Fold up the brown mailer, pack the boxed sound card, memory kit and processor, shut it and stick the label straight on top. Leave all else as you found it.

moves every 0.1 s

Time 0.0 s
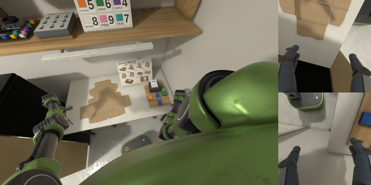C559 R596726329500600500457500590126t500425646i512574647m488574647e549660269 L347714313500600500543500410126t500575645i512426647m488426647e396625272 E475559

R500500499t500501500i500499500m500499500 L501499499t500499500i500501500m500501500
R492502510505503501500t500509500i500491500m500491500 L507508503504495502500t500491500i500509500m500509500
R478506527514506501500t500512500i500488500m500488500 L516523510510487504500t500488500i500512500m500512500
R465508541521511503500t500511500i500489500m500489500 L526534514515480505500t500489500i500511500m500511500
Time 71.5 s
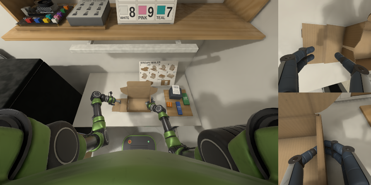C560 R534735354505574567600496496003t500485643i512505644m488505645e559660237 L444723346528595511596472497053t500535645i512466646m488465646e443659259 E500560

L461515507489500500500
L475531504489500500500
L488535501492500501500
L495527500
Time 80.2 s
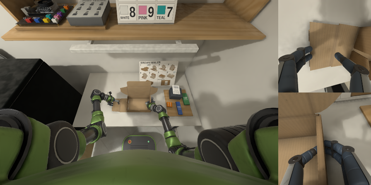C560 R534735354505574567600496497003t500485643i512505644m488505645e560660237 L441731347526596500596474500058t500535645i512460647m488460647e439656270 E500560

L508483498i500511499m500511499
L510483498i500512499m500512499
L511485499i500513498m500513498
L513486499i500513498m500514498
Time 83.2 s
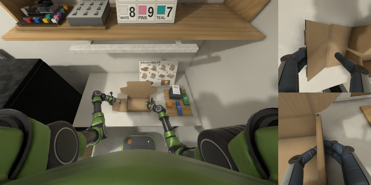C560 R534735354505574567600496496003t500485644i512505644m488505644e560660237 L446729347531595506595469498053t500535645i512465647m488466647e440657267 E500560

L516463498513500498500
L517463498513500499500
L521465498514500499500
L524467499513500499500i500502499
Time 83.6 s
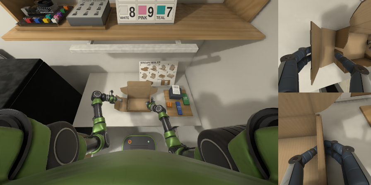C560 R534735354505573568600497497003t500485644i512505644m488505644e559660237 L452716347532592522595469493053t500535645i512464647m488465647e444659256 E500560

L528471499512501499500
L531473500511501499500
L533477501
L535480501504500499500i500502500
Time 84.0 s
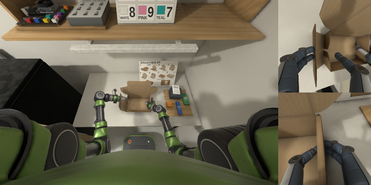C560 R534735354505574568600497496003t500485643i512505644m488505644e559660237 L463707348532589532595470489053t500535645i512465646m488465647e447660248 E500560

L537484502
L539487502
L540491502500500498500i500500501m500502500
L540496501i500499500
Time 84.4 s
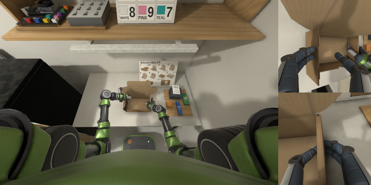C560 R534735354505574567600496496003t500485643i512505644m488505644e559660237 L477703349533589532594469489053t500535645i512466647m488464647e448660247 E500560

L540500501
L534503502501501499500
L506498502m500503499
L473493503502501499500
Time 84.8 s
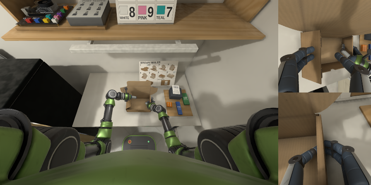C560 R534735354505574567600496496003t500485644i512505644m488505644e559660237 L485703350534588532594468488052t500535645i512466646m488466646e448660247 E500560

L449490503504500498500
L441493503507500498500m500501500
L439496503509501498500
L438499502510502498500
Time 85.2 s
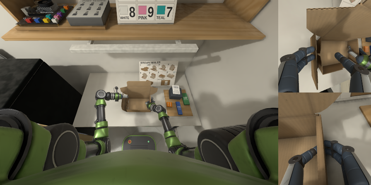C560 R534735354505574568600496496003t500485644i512505644m488505644e559660237 L465700351537584539593467485052t500535645i512466646m488467646e448660248 E500560

L438501501511502497500m500499500
L438503500511502497500
L439507499512502497500
L442509497511501497500
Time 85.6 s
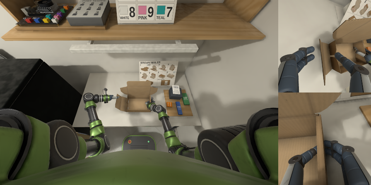C560 R534735354505574567600496496003t500485644i512505644m488505644e559660237 L443702352541576550591465478052t500535645i512466646m488466646e445660252 E500560

L460507497508501498500
L480504498
L494501499
hold
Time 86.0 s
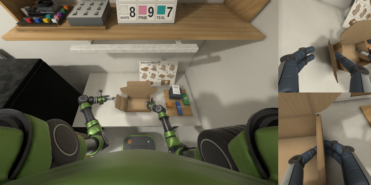C560 R534735354505574568600496496003t500485644i512505644m488505644e560660237 L436703352543573553590465475052t500535645i512466646m488466646e443659254 E500560

hold
L493513499501501500500
L487528498502502499500
L488540499502502498500
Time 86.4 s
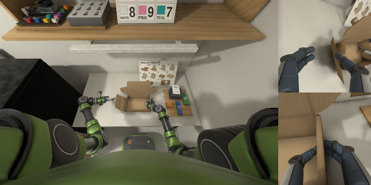C560 R534735354505574568600496496003t500485644i512505644m488505644e559660237 L433709351544572554590465474052t500535645i512466646m488466646e441659256 E500560

L496541499501502498500
L511530499500502498500
L522517499499502498500
L529506499498502498500
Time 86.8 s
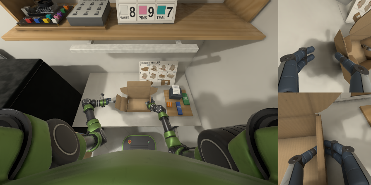C560 R534735354505574567600496496003t500485644i512505644m488505644e560660237 L437719351548571552588462471052t500535645i512466646m488466646e439659259 E500560

L531500499498502497500
L531494500498502497500
L530490500498502497500
L529488500499502497500
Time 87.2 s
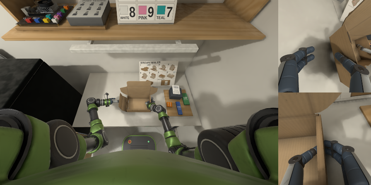C560 R534735354505574568600496496003t500485644i512505644m488505644e560660237 L447717352551571549586458470052t500535645i512466646m488466646e442659257 E500560

L530487499
L530489499500501498500
L531491499
L531494499
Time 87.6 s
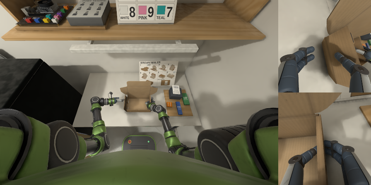C560 R534735354505574568600496496003t500485644i512505644m488505644e560660237 L458714352553570548585457470052t500535645i512466646m488466646e445660253 E500560

L532497499
L531502499502500500500
L530507499t500501501
L526514499503500499500
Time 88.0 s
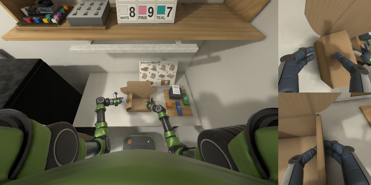C560 R534735354505574568600496496003t500485644i512505644m488505644e560660237 L468714352553569549585457469051t500534645i512466646m488466646e447660250 E500560

Ri500480488m500480488 L523520499503500500500t500502501
L519524500502499502500
L516524502501496506500t500503500
L512521502499494509500
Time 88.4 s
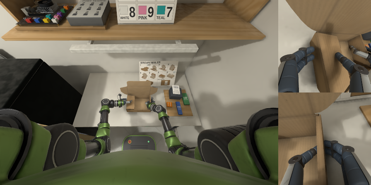C560 R534735354505574567600496496003t500485644i512505644m488505644e560660237 L475723352549570552587461470054t500537646i512466646m488466646e447660250 E500560

L508519502497492511500
L505517502495492512500
L504514503495492512500t500499500
L502509502496494508500t500498500
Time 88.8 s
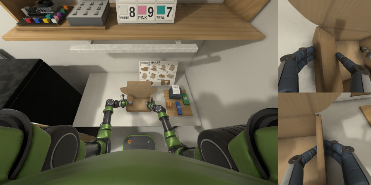C560 R534735354505574567600496496003t500485644i512505644m488505644e559660237 L477729353534579552594472481055t500538646i512466646m488466646e448660248 E500560

Lt500496499i500503500m500502500
Lt500491498i500507499m500506499
L500500499500500501500t500499500i500499500m500500501
hold
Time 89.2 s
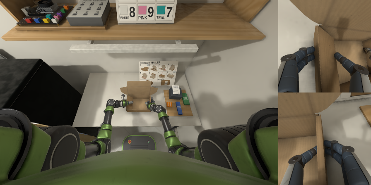C560 R534735354505574567600496496003t500485644i512505644m488505644e559660237 L477730353531580551595474483051t500534645i512466646m488466646e448660247 E500560

Lm500498501
Li500500501m500501500
L500501499500498503500i500505500m500505500
L500503500498495508500
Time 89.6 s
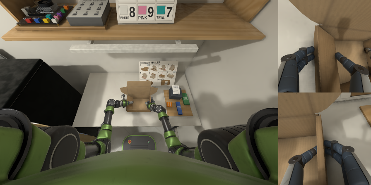C560 R534735354505574567600496496003t500485644i512505644m488505644e559660237 L477730353529581551596476484052t500536645i512467647m488467647e448660247 E500560

L500505500497493512500i500501500m500501500
L500506501496491514500t500486497i500508498m500508498
L499506502496491515500t500474492i500517495m500518495
L499506503496491516500t500468488i500523493m500524492
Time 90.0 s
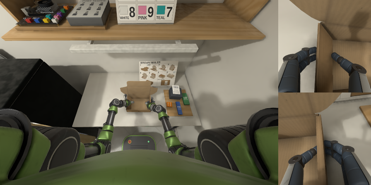C560 R534735354505574567600496496003t500485644i512505644m488505644e559660237 L476733354509587549600492495028t500521642i512476645m488476645e448660245 E500560

L499505503496491516500t500478492i500520494
L500506502496491516500t500482494i500523493m500525492
L499505501497493512500i500522494
L499504500t500484495i500521494m500522493
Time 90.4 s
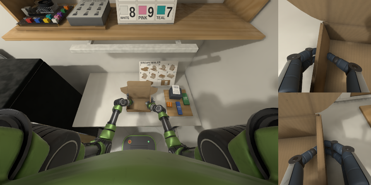C560 R534735355505574568600496496003t500485643i512505644m488505644e559660238 L475734355489588546599510504012t500513640i512484643m488483644e448660247 E500560

L498503499m500521493
L498504499m500519493
L498504499500500500500
Lt500482492i500518493m500520492
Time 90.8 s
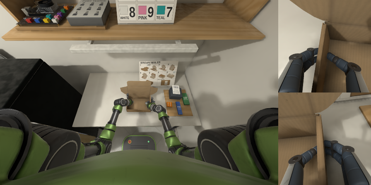C560 R534735355505574568600496496003t500485644i512505644m488505644e559660238 L474734355488588546599511505008t500512641i512487643m488487644e448660247 E500560

L499503499499502496500i500518494
L498502499499504491500
L497502498499506486500
L497501498499508484500
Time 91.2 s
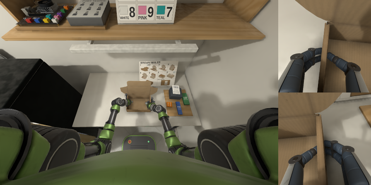C560 R534735355505574567600496496003t500485644i512505644m488505644e559660238 L473734355499589546600501500007t500513642i512489643m488489643e448660247 E500560

L498500498500508483500
L498500498500508483500t500480490i500514495m500516494
L499499498500507486500
hold
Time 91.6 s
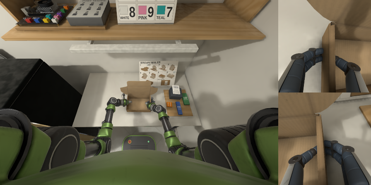C560 R534735354505574567600496496003t500485643i512505644m488505644e560660237 L473734354519588545598484491006t500514643i512490643m488490643e448660249 E500560

L501499498503501498500t500478488m500514494
L502500498507497503500
L502500499512495505500
L503500499514494506500
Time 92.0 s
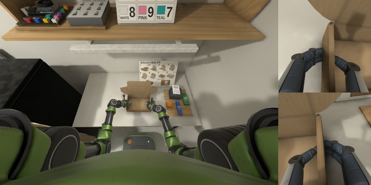C560 R534735354505574567600496496003t500485643i512505644m488505644e560660237 L472734354515585551599487492006t500514643i512490643m488490643e448660246 E500560

L503500500514494507500
L502500500514494507500
L502500501515494507500
L502501501515494507500
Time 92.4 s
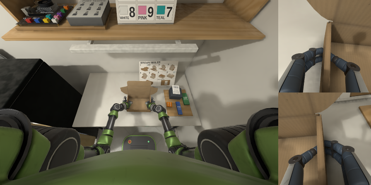C560 R534735355506573568600496496003t500485643i512505644m488505644e559660237 L473734355503576565600497498005t500512642i512490644m488490642e447660240 E500560

L501500500512495506500t500478489i500516493m500516495
L501500500
hold
L501502501t500478488i500517492m500516494
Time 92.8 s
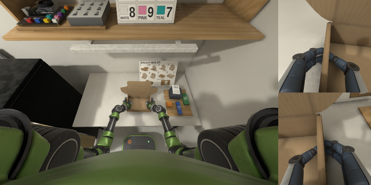C560 R534735355506573568600496496003t500485643i512505644m488505644e559660237 L473734356498571570600502501003t500511642i512491644m488491643e447660238 E500560

L501502501505499500500
hold
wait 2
L501504501t500482491i500513493m500512496
Ri500479487 L501507501505499501500t500486494i500510495m500509498
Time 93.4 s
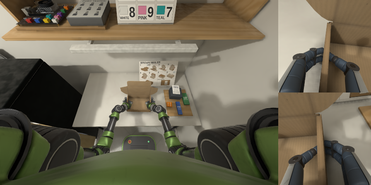C560 R534735355506573568600496496003t500485643i512505644m488505644e559660237 L473734356498571570600502501003t500511642i512491645m488491643e447660238 E500560

L501510501t500489496i500508496m500506499
L501512500t500490496i500506497
L500515500506499501500t500491497i500505498m500506498
L500516500506499501500t500492497i500504498m500505498
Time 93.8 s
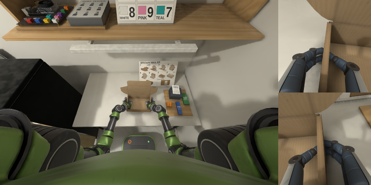C560 R534735355506573568600496496003t500485644i512505644m488505644e559660238 L472735356497572569600503502004t500512643i512491644m488490644e446660239 E500560

L500515500t500493498m500504499
Li500503499
hold
Lt500493497m500503499
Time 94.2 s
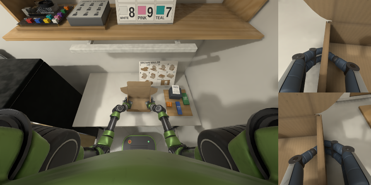C560 R534735355506573568600496496003t500485644i512505644m488505644e559660239 L472735357495571570600507501005t500513643i512491644m488491644e446660240 E500560

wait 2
R499504500503500499500t500518492i500483490m500484491 L500511499t500494498i500502499
R499506500504501499500t500514495i500486492m500487493 L500507499505497497500
R499508501505501498500t500511497i500488494m500489495 L500503499
R499510501506501498500t500509497i500489494m500490495 L501500500506498498500
